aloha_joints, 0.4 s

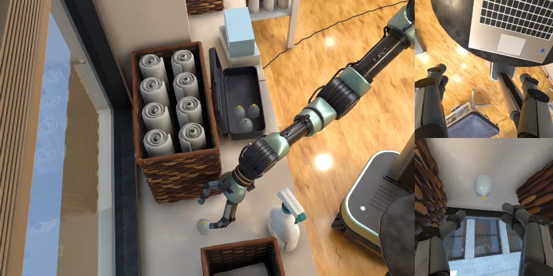R joints 48 17 54 0 -61 -74, 778 -456 98, 63 -29 -72, 41 91 0, 64, tips 0 -42 145, 12 40 147, -12 40 146. L joints -2 146 113 -36 69 -77, 411 362 348, 0 0 -100, 0 -100 0, 126, tips 0 75 145, 12 -74 147, -12 -74 147. Torso joints 747. Camera 1088 -120 1207, -38 -37 -84, -61 79 -8
[-0.031, 2.555, 1.975, -0.634, 1.206, -1.336, 1.00, 0.000, 0.075, 0.145, 0.012, -0.074, 0.147, -0.012, -0.074, 0.147, 0.843, 0.290, 0.942, -0.002, -1.056, -1.289, 0.51, 0.000, -0.042, 0.145, 0.012, 0.040, 0.147, -0.012, 0.040, 0.146, 0.747]

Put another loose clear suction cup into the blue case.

[-0.032, 2.556, 1.974, -0.633, 1.205, -1.337, 1.00, 0.000, 0.075, 0.145, 0.012, -0.074, 0.147, -0.012, -0.074, 0.147, 0.832, 0.285, 0.909, -0.008, -1.014, -1.283, 0.51, 0.000, -0.041, 0.145, 0.012, 0.040, 0.147, -0.012, 0.040, 0.146, 0.747]
